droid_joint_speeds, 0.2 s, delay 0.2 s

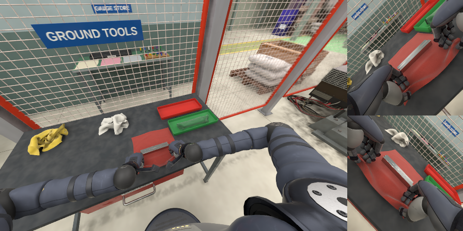R joints 56 47 -97 125 14 -66 77, 415 -103 865, 2 1 -100, 95 33 2, 13, tips 15 31 124, 21 60 125, 4 58 125, -13 58 121, -27 60 109. L joints 52 38 -95 125 11 -84 89, 401 79 865, 2 0 -100, -100 9 -2, 12, tips 14 -31 124, 21 -60 125, 4 -56 126, -13 -55 122, -28 -60 109. Torso joints 765. Base. Head -15 45. Camera 128 -21 1479, 68 -18 -71, -26 -97 0

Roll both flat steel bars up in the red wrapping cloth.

[0.00, 0.00, 0.00, 0.00, 0.00, 0.00, 0.00, 0.99, -0.001, 0.016, 0.000, 0.000, -0.014, 0.000, 0.000, -0.014, 0.001, 0.000, -0.015, 0.000, 0.000, -0.018, 0.000, 0.00, 0.00, 0.01, -0.01, 0.01, 0.01, -0.01, 1.00, 0.000, -0.013, 0.000, 0.000, 0.014, 0.000, 0.000, 0.017, 0.000, 0.000, 0.006, 0.000, -0.001, 0.016, 0.000, 0.000, 0.000, 0.000, 0.00, 0.00, 0.00]
